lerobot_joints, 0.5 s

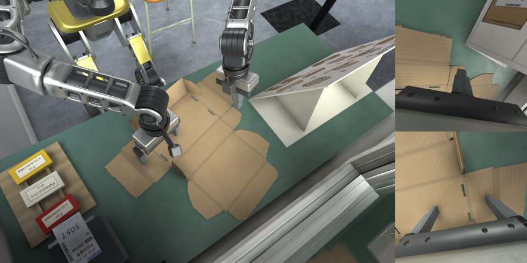R joints 103 17 -110 65 -74 78 -148, 560 -100 15, 5 1 -100, 22 -97 0, 110. L joints 105 28 -107 81 86 -75 156, 581 164 41, 33 10 -94, 92 20 34, 0. Torso joints 219. Base. Camera 788 -217 663, -29 32 -90, 58 81 11
{"right_j1.pos": 102.7, "right_j2.pos": 16.9, "right_j3.pos": -109.6, "right_j4.pos": 65.2, "right_j5.pos": -73.8, "right_j6.pos": 78.4, "right_j7.pos": -147.8, "right_grip.pos": 100, "left_j1.pos": 105.1, "left_j2.pos": 28.5, "left_j3.pos": -107.3, "left_j4.pos": 80.6, "left_j5.pos": 86.1, "left_j6.pos": -74.8, "left_j7.pos": 155.6, "left_grip.pos": 0, "t1.pos": 218.7, "forward.pos": 0.0, "left.pos": 0.0, "turn_left.pos": 0.0}

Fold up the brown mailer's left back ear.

{"right_j1.pos": 101.3, "right_j2.pos": 16.8, "right_j3.pos": -110.1, "right_j4.pos": 65.0, "right_j5.pos": -74.2, "right_j6.pos": 77.2, "right_j7.pos": -148.2, "right_grip.pos": 100, "left_j1.pos": 102.9, "left_j2.pos": 32.9, "left_j3.pos": -107.7, "left_j4.pos": 83.4, "left_j5.pos": 84.0, "left_j6.pos": -72.3, "left_j7.pos": 155.0, "left_grip.pos": 0, "t1.pos": 217.8, "forward.pos": 0.0, "left.pos": 0.1, "turn_left.pos": 0.0}
